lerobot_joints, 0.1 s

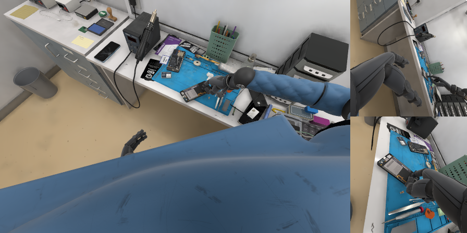R joints 24 59 -52 111 33 -53 40, 421 -295 778, -12 -2 -99, 97 22 -12, 0, tips 35 77 94, 29 109 121, 6 41 65, -13 37 59. L joints -21 33 -40 100 20 21 99, 265 69 788, 24 -97 8, -91 -19 37, 96, tips 17 13 122, 29 -106 123, 6 -107 125, -18 -107 121. Torso joints 390. Head -15 66. Camera 102 -16 1370, 39 -10 -91, -26 -97 0
{"right_j1.pos": 24.3, "right_j2.pos": 59.1, "right_j3.pos": -52.1, "right_j4.pos": 111.4, "right_j5.pos": 32.7, "right_j6.pos": -53.0, "right_j7.pos": 40.5, "right_grip.pos": 0, "right_thumb_x.pos": 35.4, "right_thumb_y.pos": 77.4, "right_thumb_z.pos": 94.2, "right_index_x.pos": 29.4, "right_index_y.pos": 109.1, "right_index_z.pos": 120.7, "right_middle_x.pos": 5.6, "right_middle_y.pos": 40.6, "right_middle_z.pos": 64.9, "right_ring_x.pos": -13.0, "right_ring_y.pos": 37.4, "right_ring_z.pos": 59.2, "left_j1.pos": -20.9, "left_j2.pos": 32.7, "left_j3.pos": -40.3, "left_j4.pos": 100.1, "left_j5.pos": 19.7, "left_j6.pos": 20.9, "left_j7.pos": 98.8, "left_grip.pos": 100, "left_thumb_x.pos": 16.8, "left_thumb_y.pos": 12.6, "left_thumb_z.pos": 122.0, "left_index_x.pos": 29.1, "left_index_y.pos": -105.9, "left_index_z.pos": 123.5, "left_middle_x.pos": 5.6, "left_middle_y.pos": -106.9, "left_middle_z.pos": 124.6, "left_ring_x.pos": -18.0, "left_ring_y.pos": -107.0, "left_ring_z.pos": 121.0, "t1.pos": 390.3, "pan.pos": -15.0, "tilt.pos": 66.1}

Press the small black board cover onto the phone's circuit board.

{"right_j1.pos": 25.4, "right_j2.pos": 58.5, "right_j3.pos": -54.1, "right_j4.pos": 109.9, "right_j5.pos": 32.7, "right_j6.pos": -52.8, "right_j7.pos": 40.6, "right_grip.pos": 0, "right_thumb_x.pos": 35.4, "right_thumb_y.pos": 77.2, "right_thumb_z.pos": 94.4, "right_index_x.pos": 29.3, "right_index_y.pos": 110.4, "right_index_z.pos": 120.8, "right_middle_x.pos": 5.6, "right_middle_y.pos": 40.6, "right_middle_z.pos": 64.8, "right_ring_x.pos": -12.7, "right_ring_y.pos": 37.0, "right_ring_z.pos": 59.8, "left_j1.pos": -20.8, "left_j2.pos": 32.6, "left_j3.pos": -40.3, "left_j4.pos": 100.0, "left_j5.pos": 19.7, "left_j6.pos": 20.8, "left_j7.pos": 98.9, "left_grip.pos": 100, "left_thumb_x.pos": 16.8, "left_thumb_y.pos": 12.6, "left_thumb_z.pos": 122.0, "left_index_x.pos": 29.1, "left_index_y.pos": -105.9, "left_index_z.pos": 123.5, "left_middle_x.pos": 5.6, "left_middle_y.pos": -106.9, "left_middle_z.pos": 124.6, "left_ring_x.pos": -18.0, "left_ring_y.pos": -107.0, "left_ring_z.pos": 121.0, "t1.pos": 390.3, "pan.pos": -15.1, "tilt.pos": 66.1}
